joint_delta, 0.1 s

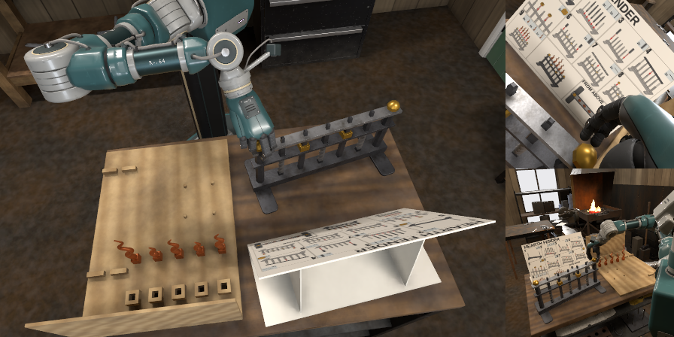R joints 137 68 -122 126 75 -79 74, 475 -248 194, -1 0 -100, 96 -29 -1, 35, tips 15 22 124, 24 71 125, 6 72 126, -10 41 61, -21 39 55. Torso joints 563. Base. Camera 799 -569 823, -39 36 -85, 72 70 -4

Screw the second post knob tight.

R496570506469587623170499t500501500i500501500m500501500r500500502l500501503 T501 B500500500
